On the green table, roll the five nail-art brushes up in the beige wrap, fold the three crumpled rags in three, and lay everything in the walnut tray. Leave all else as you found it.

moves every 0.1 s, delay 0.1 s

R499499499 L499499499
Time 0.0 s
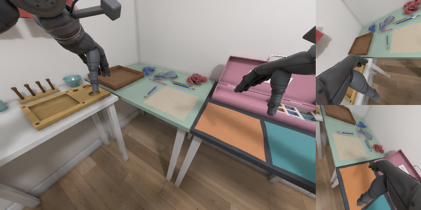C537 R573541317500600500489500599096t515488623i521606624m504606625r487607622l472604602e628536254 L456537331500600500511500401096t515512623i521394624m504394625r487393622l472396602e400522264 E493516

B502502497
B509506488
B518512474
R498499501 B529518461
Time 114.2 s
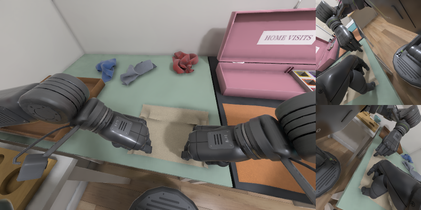C552 R521581266500600500402500519025t515519624i515574626m506544574r490540566l478539559e621540247 L479581274501600500402501518025t515481624i515426625m506456574r490460566l479461559e379543276 E512532

Ri500500499
Rt500502500i500497499 Li500501500
Rt500505500i500495500 L501499499t500496500i500504500
R499501499i500496500 L501500499
R498501500t500505500i500496500 L502500499i500504500
R498501500t500504500i500495500 L502500499t500497500i500504500
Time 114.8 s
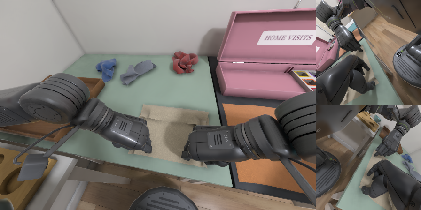C552 R521581266500600500402500519020t515522624i515571625m506544574r490540566l478539559e621539248 L479581274501600500402501518021t515478624i515429625m506456574r490460566l479461559e380543276 E512532

R498501500t500505500 L503500499t500497500i500504500
R498501500t500505500i500495500 Lt500497500i500504500
R498501500t500505500i500495500 L502500499t500497500i500504500
R498501500t500505500i500495500 L503500499t500497500i500505500
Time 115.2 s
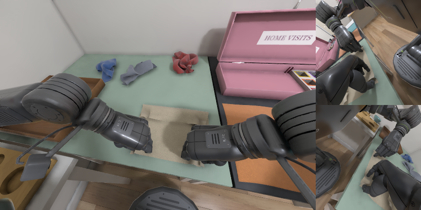C552 R520581266500600500402500519014t515526625i515567626m506544574r490540566l478539559e620539249 L480581274501600500402501518017t515476624i515432625m506456574r490460566l479461559e380543277 E512532

R498501500t500505500i500494500 Lt500496500i500505500
R498501500t500505500i500494500 L503500499i500505500
R498501500t500505500i500494500 L502501498t500496500i500505500
R498501500t500505500i501493500 L502501498t500496500i500506500
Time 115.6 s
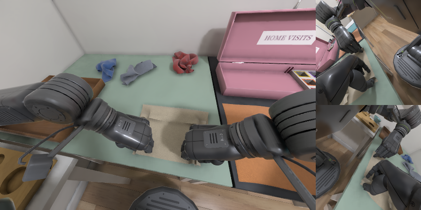C552 R519581267499600500402499518006t515532625i515562626m506544574r490540566l478539559e619539250 L482581273501600499402501518010t515472624i515437626m506456574r490460566l479461559e381543279 E512532

R498502499t500505500i501493500 L502501499i501506500
R498502499t500505500i501492500 L502501499t500496500i501507499
R499502499t500505500i501491499 L502501498t500496500i501507499
R499502499t500505500i501491498 L502501498i501507499
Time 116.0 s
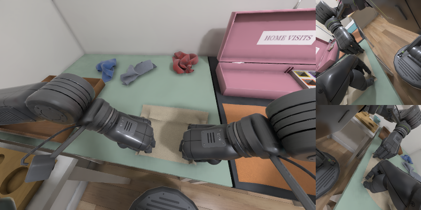C552 R518581267499600500402499519000t515537625i516557627m506544574r490540566l478539559e619539251 L483581273501600500402501518005t515468624i516441626m506456574r490460566l479461559e382543279 E512532

R498501499t500506500i501492498 L502501498t500496500
Ri501496499 Lt500496500i501506499
R498502500t501509497i502491497r500500499 L501501499t500496500i501505499
Rt501514495i502488496m500500497r500500497l500500497 Lt500496500i501505499
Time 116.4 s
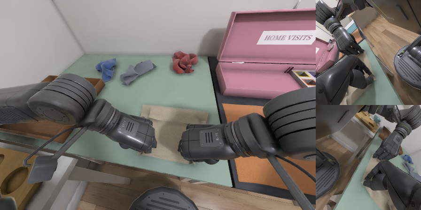C552 R517580267500600500402500519000t515538626i516553626m506544574r490540566l478539559e618539252 L483581273501600500402501518000t515464624i516447626m506456574r490460566l479461559e383543280 E512532

Rt501516494i502486495l501500497 Lt500495500
Ri502487495m500500497r500500497 Lt500495500i500504499
Rm500500497r500500497l501501498 Lt500494500i500505499
R500502499m500500497l501501498 L500501499i500502499
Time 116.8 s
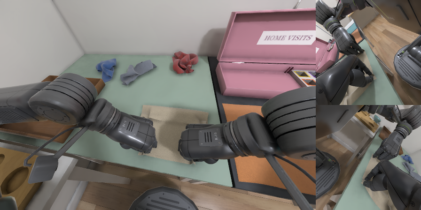C552 R517580267500600500402500519000t515537626i517551626m506544571r490540563l479539557e617539252 L484581273501600500402501518000t515462625i517448626m506456574r490460566l479461559e383542281 E512532

Rm500500497r500500497l500500498 Lt501491497i501507498m500500499r500500499
Rm500500497r500500497l500500498 Lt501487495i502512496m500500497r500500497l500500498
Rm500500497l500500498 Lt501484494i502514495l501500497
Rm500500497r500501497l500501498 Lm500500497r500500497
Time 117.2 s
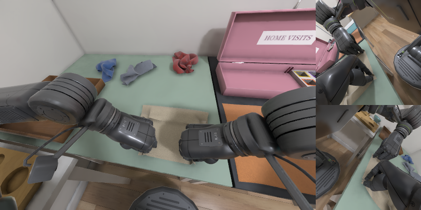C552 R517580267500600500402500519000t515538626i517552626m506544567r490540559l479540554e617539252 L484581273500600500402500518000t515462625i517448626m506456572r490460564l479461558e383542281 E512532

Rm500500497l500501498 Lm500500497r500500497l501499497
Rm500501498 Lm500500497r500500497
Rr500501499l500501499 Lm500500497r500500497l500500498
Rm500501499 Lm500500497r500500497l500500498
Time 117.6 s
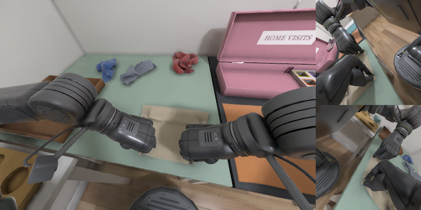C552 R517580267500600500402500519000t515538626i517552626m506544563r490541557l478541552e617539252 L484581273500600500402500518000t515462625i517449626m506456569r491460561l479460555e383542281 E512532

Rr499501499 Lm500500497l500500498
Rt502521493i503482493r499501500 Lt502480493i503517493m500500497r500499498l500499498
Rt502527489i504476489 Lt503474490i505523490
R500501499r500501500 L500500499m500499498r499499499l500499499
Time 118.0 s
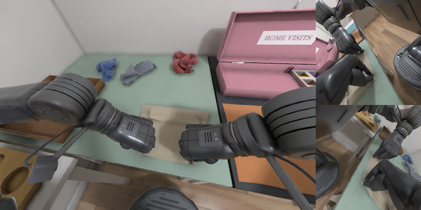C552 R517580267500600500402500519000t515538626i517551626m506545563r490542556l478542551e617539252 L484581273500600500402501518000t514461625i517449626m507456564r491459558l479460552e383542281 E512532

R500498499 L500497499i504523489r499499499l500499499
R500495500r500501499 L500494499t504475490
R500492500 L500491499r500499499l500499499e502494500
R500489500 L501489500m500500499r500499499e503493501
R501486502499500500500 L501486502499500501500e503491502
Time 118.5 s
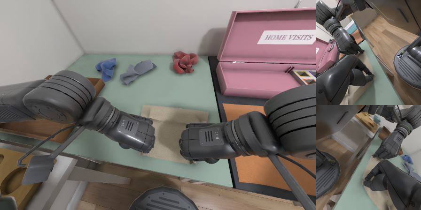C552 R517578267500600500402500518000t515538626i517551626m506545563r490543556l478542551e617537252 L484578272500600500402501518000t514461625i516448626m506455563r490459557l478458551e384540280 E512532

R501484504497500500500 L501484505497500501500r500498499
R501483505496500501500 L502483505496500501500
R501485505497500501500 L502485505496500500500
R501490503 L501490502498500500500
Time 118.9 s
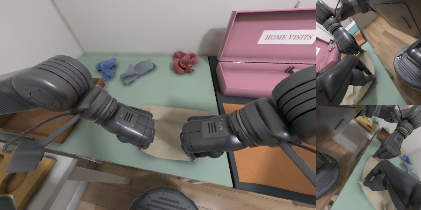C552 R517573268499600496402500519000t515538626i517551626m506545563r490543556l478542551e617536252 L484573274499600496402500518000t514461625i516448626m507455563r490457556l478458551e385538281 E512532

R500496500499500500500
hold
hold
hold
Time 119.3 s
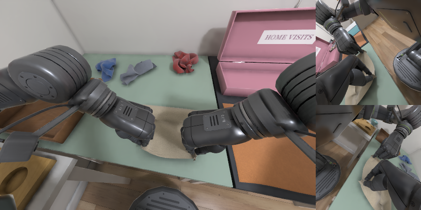C552 R517571269499600495402500519000t515538626i517551626m506545563r490543556l478542551e616535252 L484571275499600495402500518000t514461625i516448626m507455563r490457556l478458551e385538282 E512532

hold
R505491506497500500500 L499491508497500501500
R509483514495500501500e500498499 L498482516494500501500
R510479522493500502500e498499502 L500478523493500501500
R507482525493500502500e494499507 L503482525493500501500
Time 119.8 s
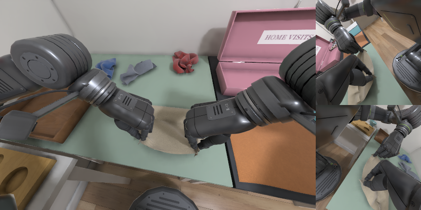C552 R519567272498600490402500519000t515538626i517551626m506545563r490543556l478542551e617535252 L484567279499599490402501518000t514461625i516448626m507455563r490457556l478458551e386537282 E512532

R505485528492500501500 L505485528493500502500
R506488529492500501500 L506488530492500502500
R506491530492500501500 L506491531492500502500
R506494531493500502500 L507494531493500501500e519500514
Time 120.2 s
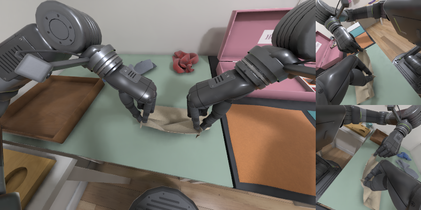C552 R521561283496598479402500518000t515538626i517551626m506545563r490543556l478542551e614535256 L485561289497598479402500518000t514461625i516448626m507455563r490457556l478458551e391536287 E512532

R506498532493500501500 L507498531493500501500e518501513
R506501531493500501500 L506500531493500502500e519502513
R506503531493500501500 L506504531493500502500e521504514
R506506530493500502500 L506506530493500502500e521505513
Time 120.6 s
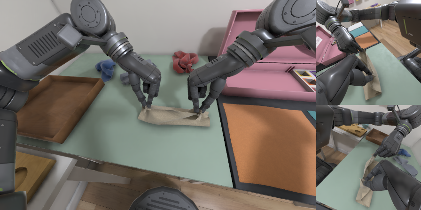C552 R524561295495595469402500518000t515538626i517551626m506545563r490543556l478542551e609537261 L487560302494595469402500518000t514461625i516448626m507455563r490457556l478458551e399537292 E512532

R506509528494500501500 L506509528494500501500e522506513
R506511527495500501500 L506511527495500501500e520508511
R505513525495500501500 L505513525496500501500e520508510
R505516524495500501500 L504515524496500501500e520508510
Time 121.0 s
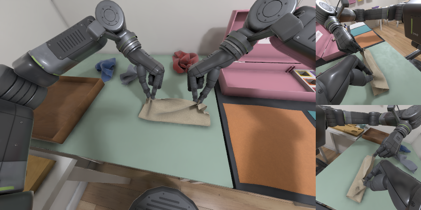C552 R526565308492592460402500518000t515538626i517551626m506545563r490543556l478542551e602541268 L490565314493592461402500518000t514461625i516448626m507455563r490457556l478458551e409540298 E512532

R504516521497500500500 L504516522496500501500
R504517519498500500500 L504517519497500501500
R503515516498500500500 L504515515498500501500
R502515512498501500500 L503514512498500500500
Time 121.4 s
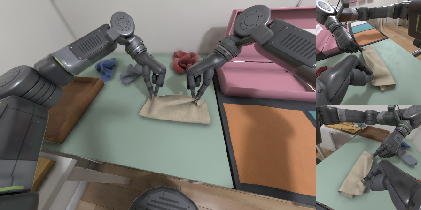C552 R527572316492590456402500518000t515538626i517551626m506545563r490543556l478542551e597544271 L491572322492589456402500518000t514461625i516448626m507455563r490457556l478458551e415543300 E512532

R502513508498501500500 L502513509498500500500
R502510506498500500500 L501510507
R501505503 L501506503499500501500
R500501501
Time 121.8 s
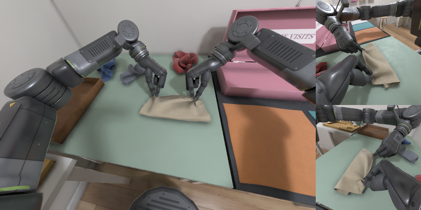C552 R528576318492588454402500518000t515538626i517551626m506545563r490543556l478542551e595547273 L492576325492588454402500518000t514461625i516448626m507455563r490457556l478458551e417545301 E512532

R500499499
hold
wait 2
R501500501 L500499501
R501500502 L500499503
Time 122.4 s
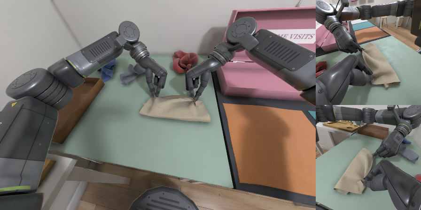C552 R528576319492588454402501518000t515538626i517551626m506545563r490543556l478542551e594547273 L492576325491588454402500518000t514461625i516448626m507455563r490457556l478458551e418545302 E512532

R502500503 L500500504
R502500503 L500501503
R502501503e496498502 L499501503
R502501503 L499500503
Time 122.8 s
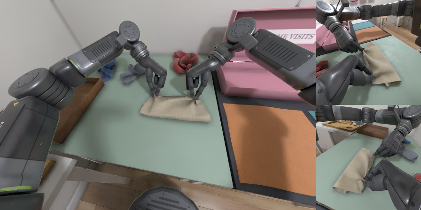C552 R529577320492588454402501518000t515538626i517551626m506545563r490543556l478542551e593547274 L492577327491588454402500518000t514461625i516448626m507455563r490457556l478458551e419545302 E512532

L500500502
hold
R500499499
hold
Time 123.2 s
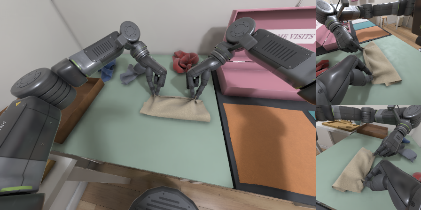C552 R529577321492588454402501518000t515538626i517551626m506545563r490543556l478542551e593546274 L492577328491588454402500518000t514461625i516448626m507455563r490457556l478458551e420546302 E512532

hold
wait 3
R500498498
hold
hold
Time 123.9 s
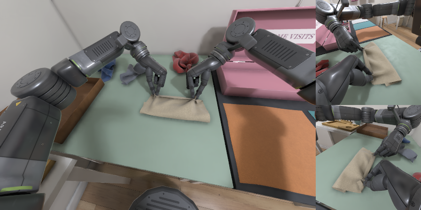C552 R529577321492588454402501518000t515538626i517551626m506545563r490543556l478542551e593546274 L492577328491588454402500518000t514461625i516448626m507455563r490457556l478458551e420546302 E512532

hold
R501499499 L499499499
R503499499t502517493i503487494m500499503r500499502l500499501 L498499500t503486494i503513494m500500503r500501502l500501501
R504499499t501497498i500507500m500499506r500499504l501499502 L497499500t502505498i500493499m500501506r500501503l501501503
R503499499t500483499i497524501m500497508r500497507l501498507 L497499500t501519499i498478500m500501510r500503508l501503506
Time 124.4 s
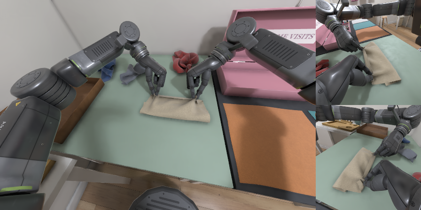C552 R530577321492588454402501518000t515539625i519552626m506544564r490542557l478541552e593546274 L491577328491588454402500518000t515461625i518447626m507455564r490457557l478459551e420546302 E512532

R503499499t500479499i496523499m500499508r500498508 L497499500t500522500i497477499m500501508r500502505l501502507
R503499499i497517499m500500506l500499505 L497498501t500517501i498483500m500500502r500501503
R503499499t500493500i499505499r500500502l500499502 L497498501t500506500i499495500m500500502r500500502
R503499499r500500501l500500501 L497499500l500500501
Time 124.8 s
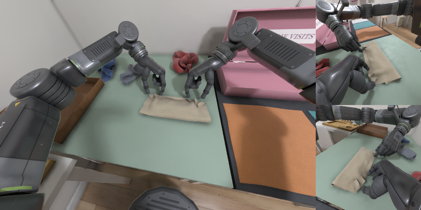C552 R531577321492588454402501518025t515519624i515575625m506543574r490540565l479539559e593546273 L490577329491588454402500518026t515481624i515425625m507456572r490460563l479461559e420546302 E512532

R503499499 L497499500r500500502l500500501
R503499499 Lr500500502
L499499500
L499499499
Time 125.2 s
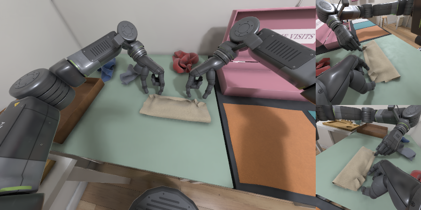C552 R532577321492588454402501518025t515519624i515575625m506543574r490540566l478539559e594546273 L489577329491588454402500518025t515481624i515425626m507457574r490460566l479461560e419546302 E512532

hold
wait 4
R505495504504503499500 L499495505504497499500
R509492509507506498500 L497491511508494499500e494491498
R512487511510508497500 L494486513510492499500e490487496
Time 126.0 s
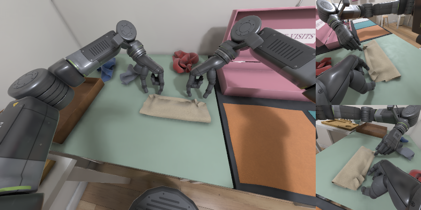C552 R533576323492590456402501521025t515519624i515575625m506543574r490540566l478539559e594546273 L489576331493590456401500516025t515481624i515425626m507457574r490460566l479461560e419546302 E512532

R512486508510508497500 L493485511511492500500
R512484506510507497500 L492484509511492499500
R512484504510507497500 L492483508510493499500
R511482502510507497500 L491482506510493499500
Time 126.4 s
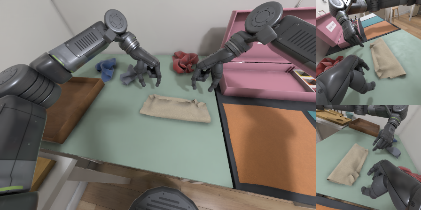C552 R538572327492595469405501530025t515519624i515575625m506543574r490540566l478539559e599542270 L486571336498595469400499505025t515481624i515425626m507457574r490460566l479461560e413541300 E512532

R511481500510508497500 L491481504510492500500
R511481499510508497500 L490481502511492500500
R510482498509507497500e513488487 L491482502510493499500
R507488498506505498500 L494488501506496499500
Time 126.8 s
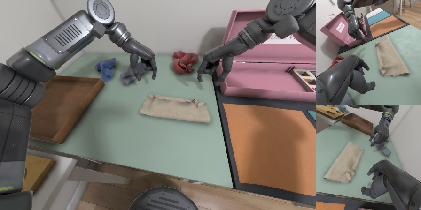C552 R543564328493599485409500542025t515519624i515575625m506543574r490540566l478539559e606537263 L482564339501599484400500494025t515481624i515425626m507457574r490460566l479461560e405537295 E512532

L498495500502498500500
hold
hold
hold
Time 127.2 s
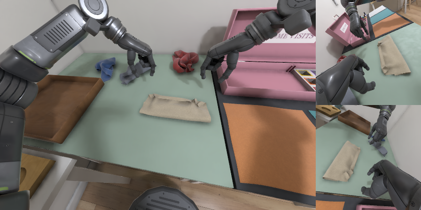C552 R543563328494599487410500544025t515519624i515575625m506543574r490540566l478539559e608535262 L482562339501599486400500492025t515481624i515425626m507457574r490460566l479461560e404536295 E512532

Lt500501500i500499500m500500501
Lt500507501i501491501m499499512r499500504l500500501
Lt500518501i501484501m498490532r499499525l501503513
Lt500526500i503476499m497462547r497474551l499491538
Lt500524498i503481499m497441538r497444550l495458546
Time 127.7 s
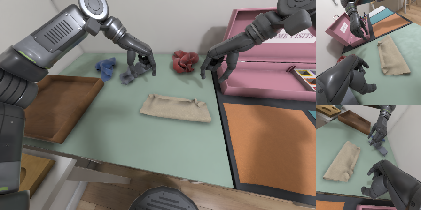C552 R543563328494599487410500543025t515519624i515575625m506543574r490540566l478539559e608535262 L482562339501599486400500492055t515497626i516409627m505447607r489458593l480464576e404536295 E512532

Li505486498m499448518r498442529l492435528
Li504493499m501474502r500458505l494448506
Lm501490499r501482498l499476495
Lr500491499l500491496
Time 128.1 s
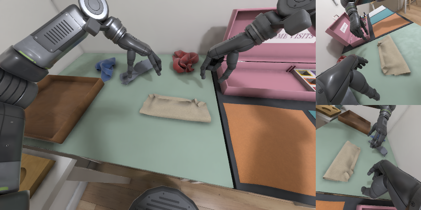C552 R543563328494599487410500543025t515519624i515575625m506543574r490540566l478539559e608535262 L482562339501599486400500492096t515512623i521395625m504396625r487397622l472401605e404536295 E512532

R503497496501500501500 L502498495501496500500t500495501i500505501m500506500r500507500l500505502
R509495491503500503500 L506497488501489501500t500490501i500510501m500512500r500512500l500506503e490494493
R515493486505500505500 L510495481502484501500t500486501i500510500m500512500l500506503e486491490
R517492484506501506500 L513494478502481502500t500487500i500506499m500512500r500510500l500506502e488489490
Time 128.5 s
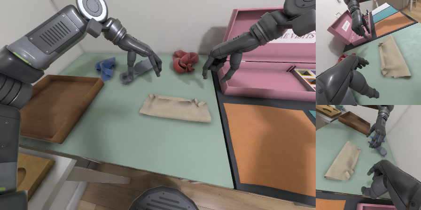C552 R545562326492599489410497543025t515519624i515575625m506543574r490540566l478539559e610536260 L483562336502599487401499483085t515504624i521404627m504404625r488405622l472404607e402535293 E512532

R517493484505501507500 L513496479502481502500t500494500i500507499m500505500r500505500l500503501e490489491
R516494484505500507500 L513497480502481501500t500495500i500503500m500505500r500505500l500503501
R516496484505500506500 L512499480502481501500i500504500l500503501
R515495484505500506500 L512498479501480501500t500495500i500501500r500502500
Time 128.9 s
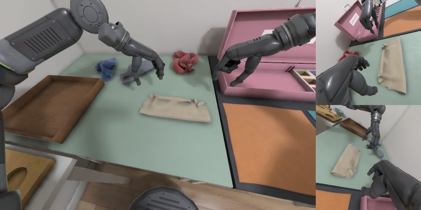C552 R552560321483598497411486543025t515519624i515575625m506543574r490540566l478539559e618539251 L488561329503599490409498458068t515494624i521411626m504412625r488412622l472409608e397531290 E512532

R515495483505501506500 L512498479501480501500t500484499i500507500m500504499
R515497483505501506500 L513499480501481501500t500499500i500501500m500501500
R515497483505501506500 L514500480502481501500t500504500
R514499483505500506500 L514501480502481502500
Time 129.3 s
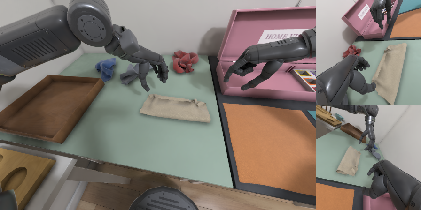C552 R558559314474596505413474543025t515519624i515575625m506543574r490540566l478539559e626544239 L494561321503600493425498434060t515489624i521414626m504414625r488413622l472411609e398524288 E512532

R514499482505500506500 L513502480501481502500e514481502
R514500482505500506500 L513503480501481501500e520480503
R514500482505500506500 L513504481502481501500e522481504
R513501482505501506500 L514505482502480501500e526482506
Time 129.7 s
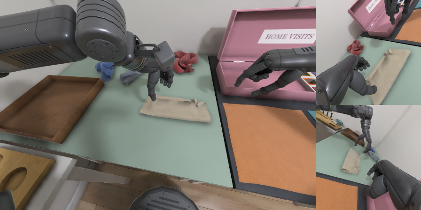C552 R563559309467594511416466541025t515519624i515575625m506543574r490540566l478539559e629547231 L498562314503600496442498419064t515492624i521414626m504414625r488413622l472411609e402518289 E512532

R513501481505501506500 L514507483501480502500e531482507
R513502482505500506500 L514508484501481501500e534483506
R513503482505500506500 L513509484502481501500
R512504482504500506500 L513511486502481501500
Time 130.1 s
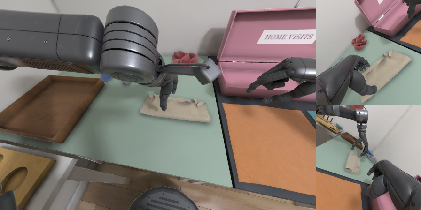C552 R568560302459590518419456539025t515519624i515575625m506543574r490540566l478539559e632549219 L504566308501600499465499406064t515493624i521414626m504414625r488413622l472411609e414511291 E512532

R509502485504501504500 L510508489502485501500
R504500492502500502500 L505504494
L500500498500497500500
R498499500
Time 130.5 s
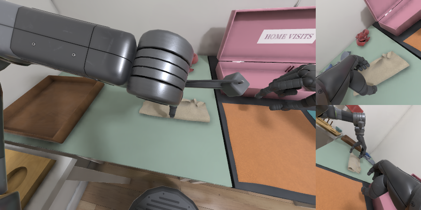C552 R571561298455587522422450537025t515519624i515575625m506543574r490540566l478539559e633550209 L507569305500600501482501402064t515493624i521414626m504414625r488413622l472411609e425507293 E512532

hold
Lt500503500i500497500m500497500r500497500l500497499
L499499498497501501500t500509500i500492500m500491500r500492500l500492497
L499500497495500501500t500514500i500487500m500486500r500487500l500489495
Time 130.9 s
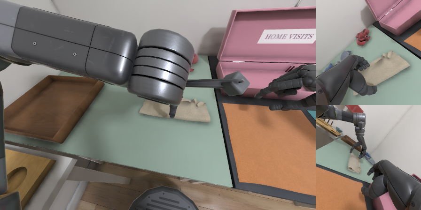C552 R571561298455587521422450537025t515519624i515575625m506543574r490540566l478539559e633550209 L507569305500600500482500402067t515494624i521412626m504412625r488411622l472410609e425507293 E512532

L499500497493500501500t500516499i500485499m500483500r500485500l500487494
L499500498493500501500r500491500
L499500498493500501500t500506499i500495499r500493500
L498500497494500501500
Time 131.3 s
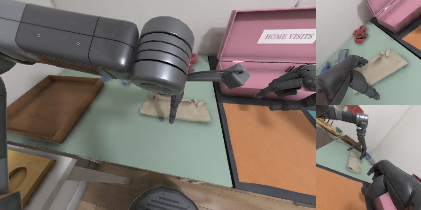C552 R571561298455587521422450537025t515519624i515575625m506543574r490540566l478539559e633550209 L507569304498599490482490402096t515511623i521395624m504394626r487395622l472395602e425509294 E512532

L498500497494500501500
L498500498493500501500
L499501498493500501500
L499500498493500501500
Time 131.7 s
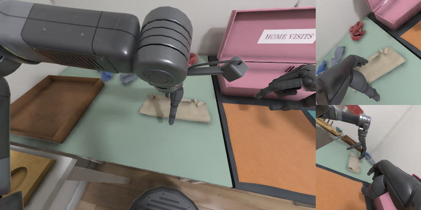C552 R571561298455587521422450537025t515519624i515575625m506543574r490540566l478539559e633550209 L507570303497598482482482403096t515512623i521395624m504394625r487393622l472395602e425510294 E512532

L499500497494500501500
L499501497494500501500
L499505498496500501500
L499508500e503503502
